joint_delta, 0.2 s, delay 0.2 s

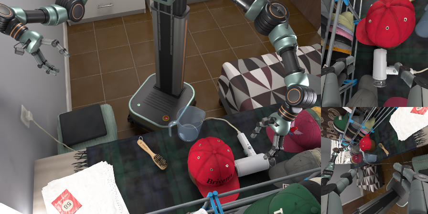R joints 57 0 64 58 -115 92, 618 -52 1149, -11 77 -62, 41 -53 -74, 86, tips 0 -52 146, 12 51 147, -12 51 147. L joints -7 74 54 108 -60 -3, 433 714 929, 47 -15 -87, -68 -69 -24, 91, tips 0 55 145, 12 -54 147, -12 -54 147. Torso joints 758. Camera 997 629 1828, -48 -31 -82, -52 86 -2

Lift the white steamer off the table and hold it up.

R505500499502498504501t500500500i500500500m500500500 L489511505514503501499t500500500i500500499m500500499 T458
